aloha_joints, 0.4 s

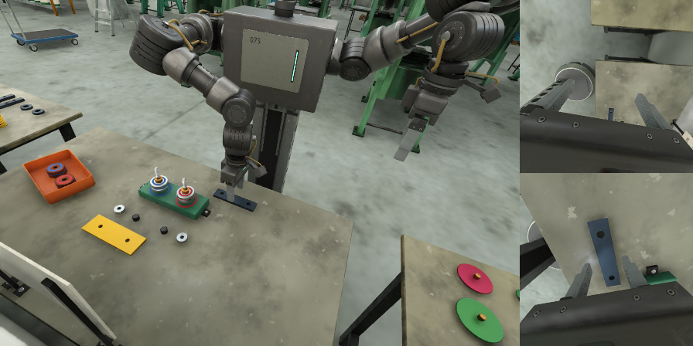R joints 99 -4 -117 98 -62 5 -72, 448 4 44, 0 0 -100, 99 -11 0, 55. L joints 152 45 -138 113 -77 37 -142, 440 389 338, 0 0 -100, 96 -28 0, 110. Torso joints 707. Base. Camera 981 189 612, -74 -16 -65, -29 95 10
[2.652, 0.780, -2.411, 1.964, -1.341, 0.650, -2.479, 1.00, 1.722, -0.070, -2.035, 1.715, -1.082, 0.087, -1.261, 0.50, 0.707, 0.000, 0.000, 0.000]

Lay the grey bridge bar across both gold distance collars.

[2.652, 0.779, -2.411, 1.965, -1.341, 0.650, -2.479, 1.00, 1.673, -0.076, -2.067, 1.684, -1.061, 0.049, -1.286, 0.50, 0.707, 0.000, 0.000, 0.000]
